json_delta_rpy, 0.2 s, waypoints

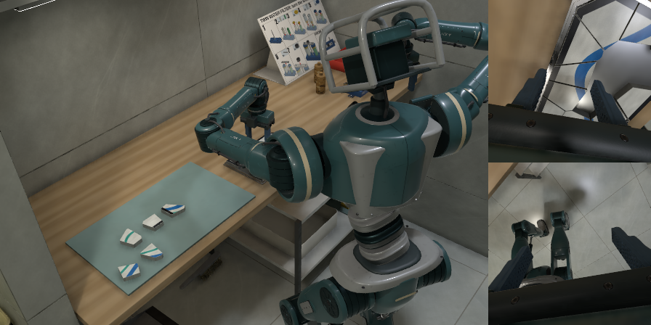R 293 -253 265, 0 0 -100, 0 -100 0, 110. L 545 103 40, 0 0 -100, -81 -59 0, 62. Base. Camera -832 646 1033, 76 -27 -59, -37 -93 -6

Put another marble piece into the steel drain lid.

{"right": {"position": {"x": -0.1, "y": 0.4, "z": 0.2}}, "left": {"position": {"x": -12.7, "y": 23.2, "z": 12.0}, "rotation": {"roll": 0.0, "pitch": 0.0, "yaw": -1.0}}, "base": {"forward": -0.1, "left": 0.0, "turn_left": 0.0}}
